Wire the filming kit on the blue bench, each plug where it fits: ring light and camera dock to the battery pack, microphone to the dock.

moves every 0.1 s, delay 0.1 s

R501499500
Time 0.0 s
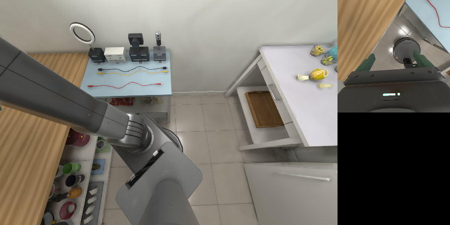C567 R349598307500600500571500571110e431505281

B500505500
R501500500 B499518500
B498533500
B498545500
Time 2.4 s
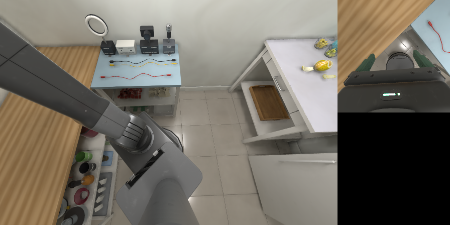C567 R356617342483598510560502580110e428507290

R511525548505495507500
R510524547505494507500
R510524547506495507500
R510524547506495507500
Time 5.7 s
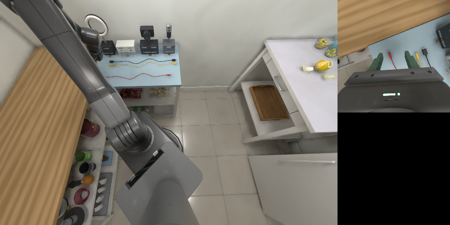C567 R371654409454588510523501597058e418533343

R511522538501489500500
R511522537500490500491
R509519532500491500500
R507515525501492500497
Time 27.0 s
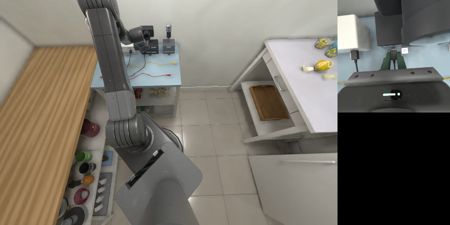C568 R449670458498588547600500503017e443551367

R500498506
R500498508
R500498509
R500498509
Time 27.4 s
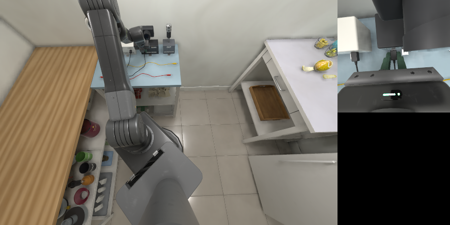C567 R449670460498589545600501503017e443552368

R500498506
hold
hold
R500498502
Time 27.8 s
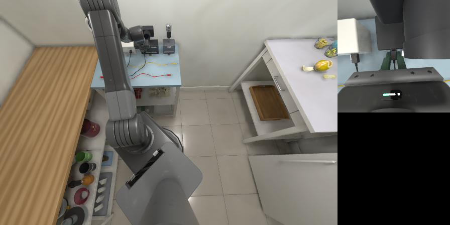C567 R449670461498589545600500503017e443553369

R500498499
R500498498
hold
hold
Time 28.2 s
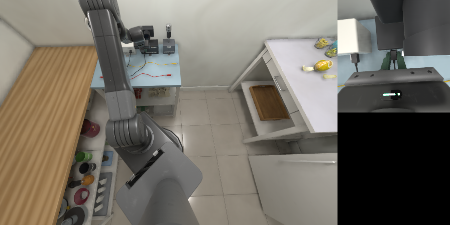C568 R448670460498588547600500503017e443552368

hold
R500498499501500500515
hold
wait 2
R500499499
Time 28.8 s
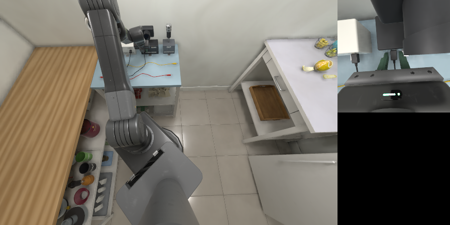C568 R448670460498588547600500503032e443552368

hold
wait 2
R497486491500498500500
R493475483500495500497
R484476480500489500500
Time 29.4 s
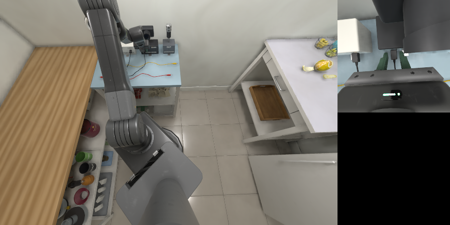C568 R448668459498588547600500504032e443550366

R476486482500484500500
R473492484500482500500
R472494485499482500500
R472496486499482500500
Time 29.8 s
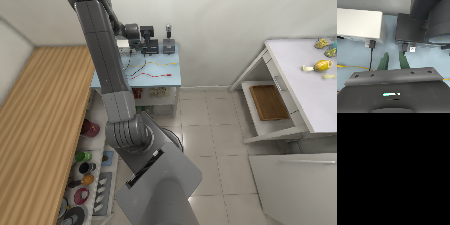C568 R439661452488588546597500525029e441542360

R472498487500481500500
R472500488500481500497
R472500489500482500500
R472501489500482500500
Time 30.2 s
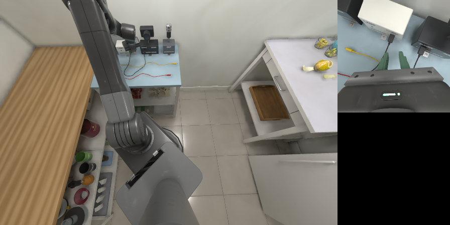C568 R426660446476588541586500551029e439540358

R473502489500482501500
R473502490500481501500
R472502490500481500500
R472503490500482500500
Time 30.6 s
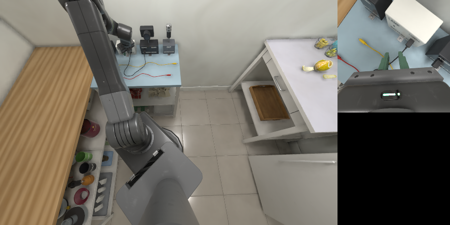C568 R414661442466588532569500573026e436542359

R473504490500482500500
R474503491500482500500
R473503490500482500500
R473503490500482501500
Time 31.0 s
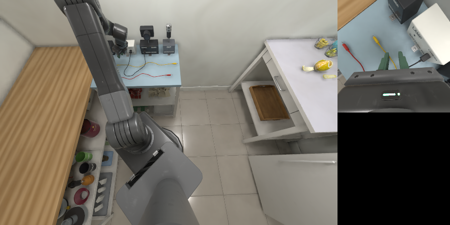C568 R402663439458588522546500589026e432545360

R474504490500481501500
R474504490500481500500
R474503491500482500500
R477503492500485500500
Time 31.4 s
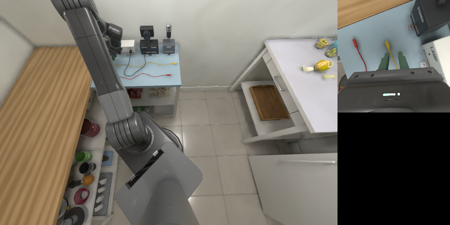C568 R390665435454588509519500598026e427549361

R481503493500487500500
R487502494500491500500
R493500496500495500500
R497499498
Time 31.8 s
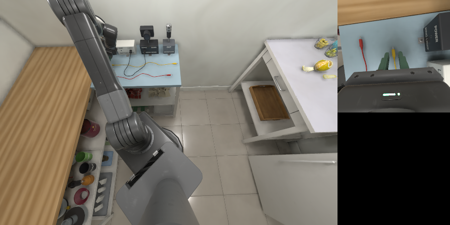C568 R382667432453588499499500600026e423553363

R499499498500499500500
hold
R500499499
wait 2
R500511499
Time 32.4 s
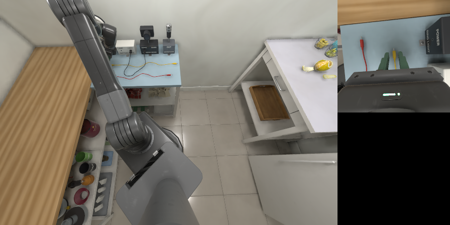C568 R381667432453588498497500600026e422554363

R500522498
R499525498
R499521499
R500515499
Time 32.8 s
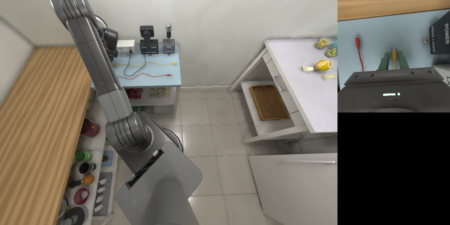C568 R381675432453588498497501600026e421558365

R501508499
R501503499
hold
hold
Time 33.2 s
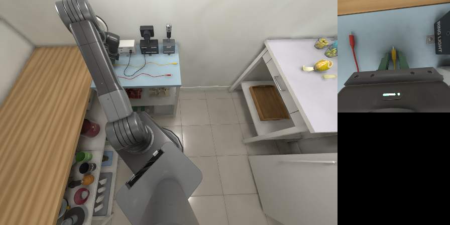C568 R381680432453588498497500600026e421562367

R500499499500500500474
hold
hold
hold
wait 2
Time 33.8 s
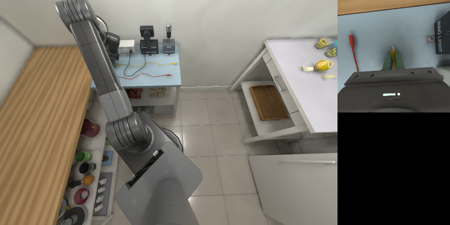C568 R381680432453588498497501600010e421562367

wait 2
R500494499501506500500
R499489500501512500500
R499487501500516500500
R498488503500518500500
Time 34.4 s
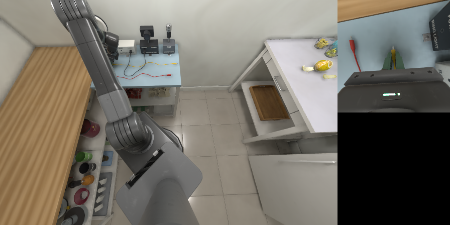C568 R381677432453588504509500600010e421559365

R497489504500519500500
R495490504500519500500
R495491505500519500500
R495492506501519500500
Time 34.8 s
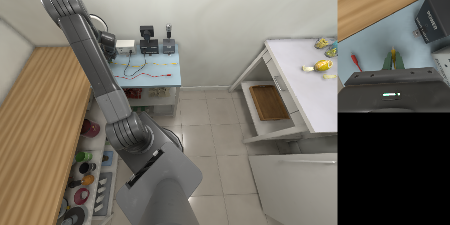C568 R379673434456588517537501593010e419553361

R494492506501519500500
R494493505500519500500
R494495506500519500500
R494496506500519500500
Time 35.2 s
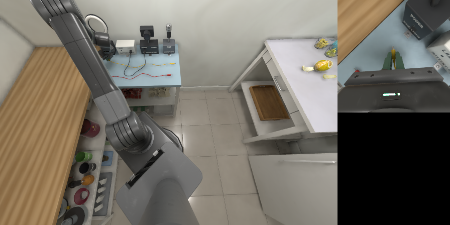C568 R377670438463588529562500578010e415551358

R494496506500519500500
R494497505501519500500
R494498506501520500500
R494499506500520500500
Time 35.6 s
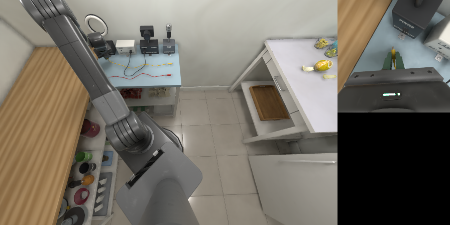C568 R374669441473588539582500557010e410551355

R495500507500520500500
R495500508501519500500
R495501509501519500500
R496501511500519500500
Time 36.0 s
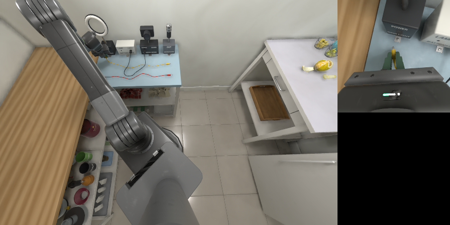C568 R372669444486588545595500531010e405555354

R498501514500518500500
R501501516501515500500
R501500512501510500500
R501499507500506501500
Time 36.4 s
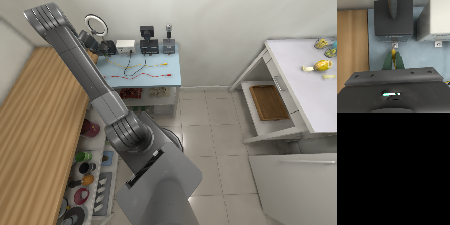C568 R371670451497588547600499507010e402561356

R501498503500503501500
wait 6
R500499499
hold
R500499500
R500499502
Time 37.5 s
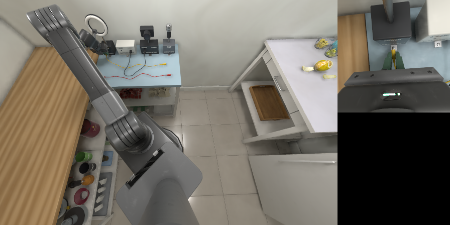C568 R371670452498588547600500503010e402563357

R501499504
R501499505
R500499505
R500499505
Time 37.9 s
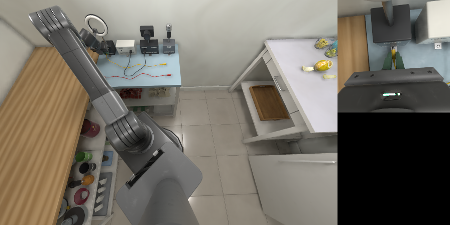C568 R371670454498588547600500503010e402564358

R500499504
R500499505
R499499506
R499499507
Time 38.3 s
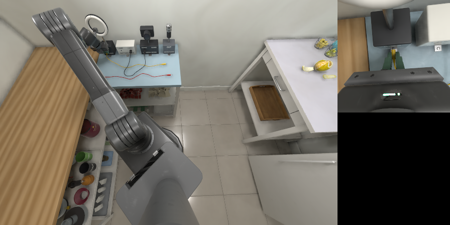C567 R371670456498589546600500503010e402566359

R499499508
R499499510
hold
hold
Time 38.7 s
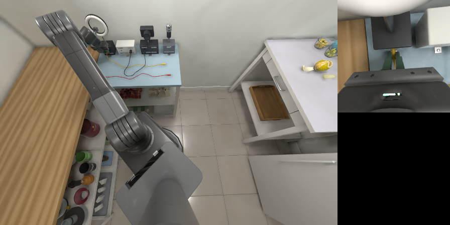C567 R371670458499589546600500503010e402568361

R500499502
R500499498
hold
R500499498
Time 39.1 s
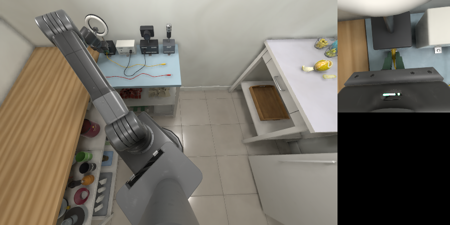C568 R371670458498588547600500503010e402567360

hold
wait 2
R500499499500500500516
hold
R500499500
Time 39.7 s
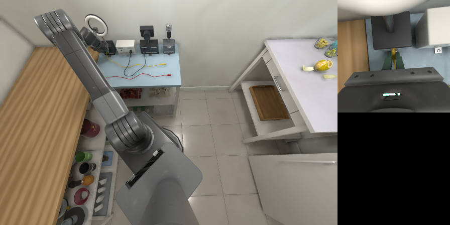C568 R371670458498588547600500503011e402567360

hold
hold
hold
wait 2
R505485491500502500500
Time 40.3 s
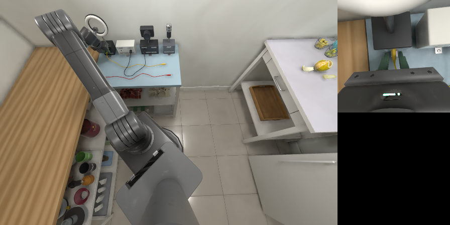C568 R371670458498588547600500503026e402567360

R512473483500504500500
R528475481501510500500
R545487483500516500500
R553493486500518500500
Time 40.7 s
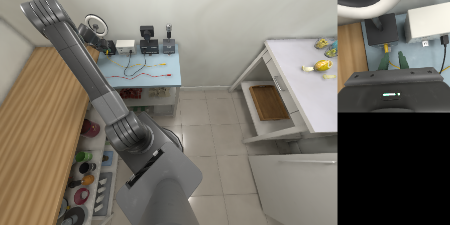C567 R380662452504588547600500492026e405557356

R554494488500519500500
R554496488500519500500
R554498489500519499500
R554500490500519499500
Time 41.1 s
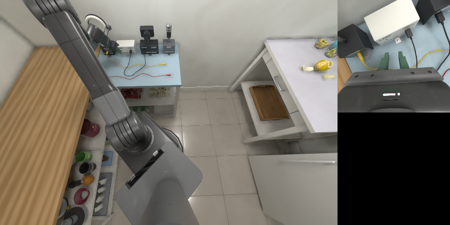C568 R404660446516588544593501464026e414548355

R553501491500519500500
R553502491500519500500
R553503491500519500500
R553503491500519500500
